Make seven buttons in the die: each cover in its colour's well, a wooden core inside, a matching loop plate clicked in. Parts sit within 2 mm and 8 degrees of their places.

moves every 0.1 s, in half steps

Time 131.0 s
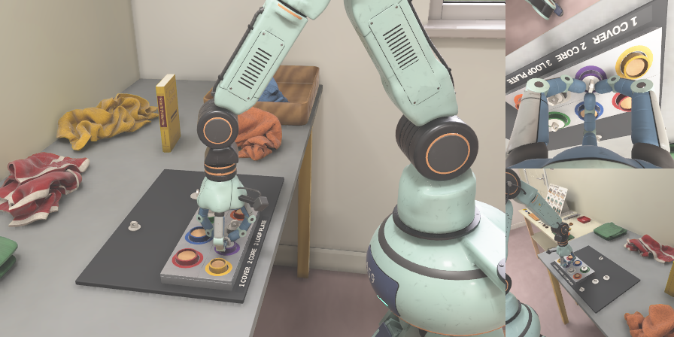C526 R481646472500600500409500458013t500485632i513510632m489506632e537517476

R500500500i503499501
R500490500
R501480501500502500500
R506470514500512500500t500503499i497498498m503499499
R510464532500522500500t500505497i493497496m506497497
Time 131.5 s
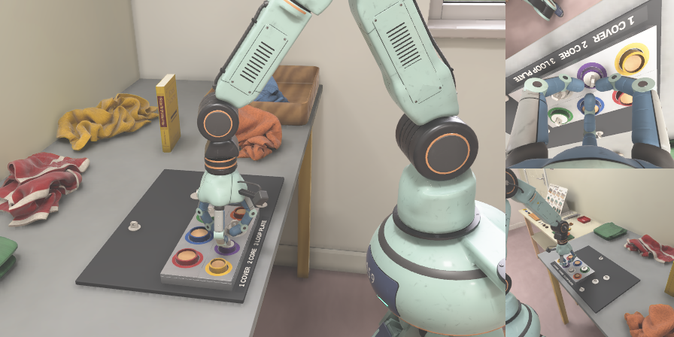C526 R481642473500600500408500461017t500483633i516508633m487507632e540515477

R519476558500528500500t500502499i498500499m501499499
R528492577501530499500t500499501i500501501m497501501
R529500585501528499500i502501502m496502502
R529500587500528500500t500499501
R529500587500528500500
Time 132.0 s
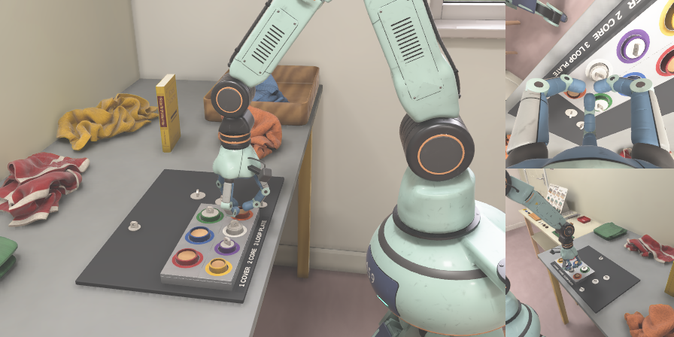C526 R488639493500600499401500487015t500484632i513508632m487507632e546512482

R531500586501530499500
R529502585503528500500
R528506586503528500500
R528518580501528499500
R523530570501530499500
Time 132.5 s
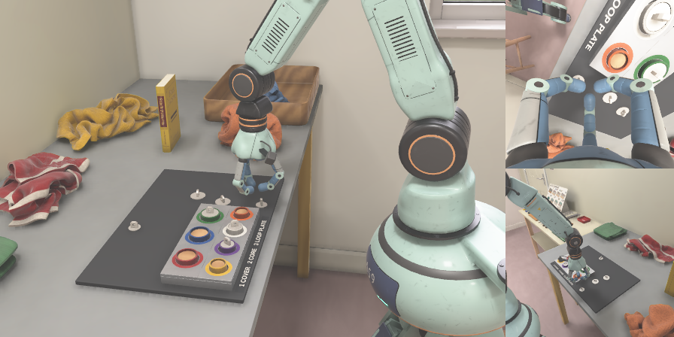C526 R497641517500600499401500515015t500484633i513508632m487507632e546512489

R516538546501530499500
R509538523503526500500
R504524507501516501500
R501508501
hold
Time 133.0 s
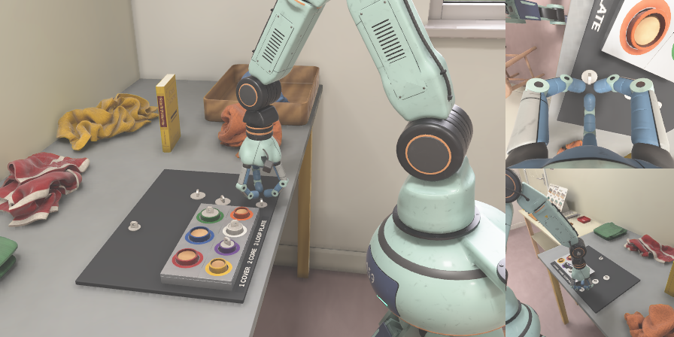C526 R499648523500600499406500533015t500484633i513508632m487508632e542515494

hold
R500514500
R501526501
R501526501
R500518500501500499500
